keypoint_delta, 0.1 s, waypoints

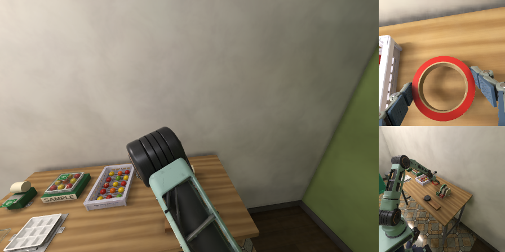R -236 603 633, -20 81 55, 95 1 32, 100. Base. Camera 1507, 0 41 91, 100 0 0

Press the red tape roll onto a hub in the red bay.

R514492465529502524513500487 B500500500
